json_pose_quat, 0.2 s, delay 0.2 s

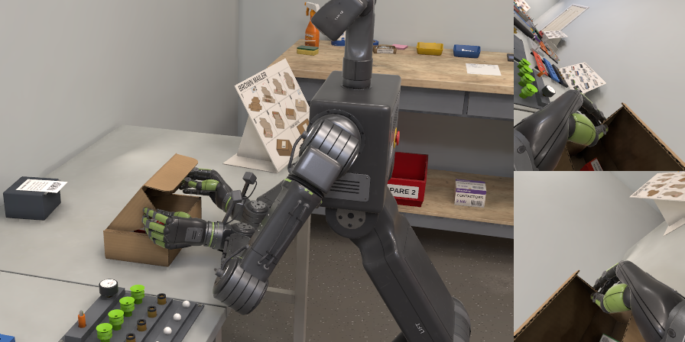R 466 -89 978, 96 25 11, 23 -95 21, 0, tips 18 42 124, 22 56 125, 4 53 124, -12 48 120, -27 53 109. L 465 135 980, 96 -27 11, -24 -95 -22, 0, tips 17 -37 123, 21 -51 126, 4 -49 124, -12 -44 121, -27 -49 110. Base. Camera -168 1599 1704, 23 -90 -36, -97 -25 1
{"right": {"position": [0.466, -0.089, 0.978], "rotation": [0.017, -0.649, -0.156, -0.744], "gripper": 0.000, "thumb": [0.018, 0.042, 0.124], "index": [0.022, 0.056, 0.125], "middle": [0.004, 0.053, 0.124], "ring": [-0.012, 0.048, 0.120], "little": [-0.027, 0.053, 0.109]}, "left": {"position": [0.465, 0.135, 0.980], "rotation": [0.018, 0.645, -0.162, 0.746], "gripper": 0.000, "thumb": [0.017, -0.037, 0.123], "index": [0.021, -0.051, 0.126], "middle": [0.004, -0.049, 0.124], "ring": [-0.012, -0.044, 0.121], "little": [-0.027, -0.049, 0.110]}, "base": [0.000, 0.000, 0.000]}

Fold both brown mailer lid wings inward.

{"right": {"position": [0.462, -0.085, 0.970], "rotation": [0.018, -0.620, -0.162, -0.768], "thumb": [0.013, 0.066, 0.112], "index": [0.020, 0.040, 0.117], "middle": [0.005, 0.046, 0.120], "ring": [-0.012, 0.046, 0.119], "little": [-0.027, 0.052, 0.108]}, "left": {"position": [0.461, 0.132, 0.973], "rotation": [0.020, 0.616, -0.169, 0.769], "thumb": [0.016, -0.064, 0.111], "index": [0.019, -0.029, 0.114], "middle": [0.005, -0.044, 0.122], "ring": [-0.012, -0.043, 0.120]}}
